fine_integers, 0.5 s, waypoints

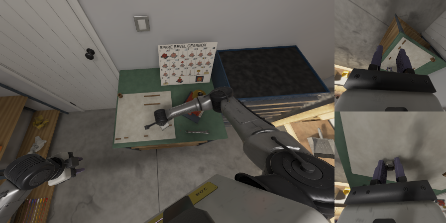R 410 -94 856, 0 0 -100, 99 11 0, 23. L 360 331 1098, 0 0 -100, 100 -4 0, 36. Base. Head -28 68. Camera 210 -27 1629, 33 -18 -93, -47 -88 0
40990,-9442,85551,20907,23412,-7,2270,35960,33066,109821,-22703,-21714,40,3585,0,0,0,-4949,11876

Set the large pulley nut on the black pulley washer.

42179,-23485,100188,26181,17351,21,1284,36018,32990,109791,-22708,-21717,40,3585,6,6,-2,-4922,11876
